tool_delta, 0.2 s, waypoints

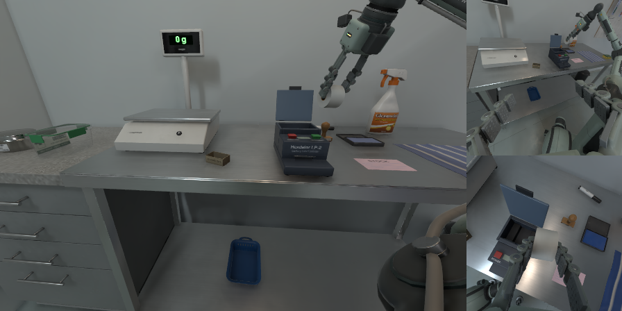R 286 25 549, -11 87 47, 99 4 15, 41. L -237 -22 104, 51 41 76, 86 -35 -38, 116. Camera 1123, 0 38 93, 100 0 0

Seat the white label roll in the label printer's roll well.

R503459525493492511490 L500500500500500500500
